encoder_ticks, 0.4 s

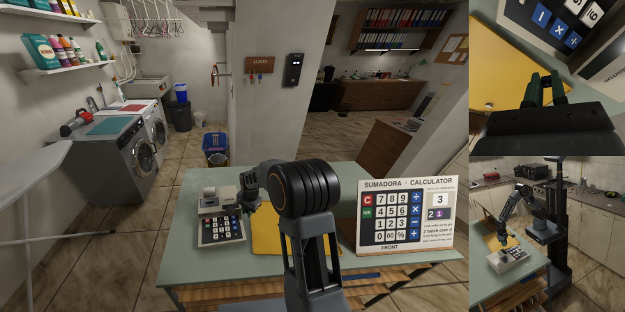R joints -8 26 111 0 43 52, 482 58 78, 0 -1 -100, 69 72 -1, 18. Torso joints 497. Base. Camera 27 159 702, 82 -7 -57, -9 -100 0
1957,2343,3309,2042,2542,2642,18,497,0,0,2048

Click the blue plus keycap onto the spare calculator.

1852,2257,3451,2047,2490,2298,0,497,0,0,2048
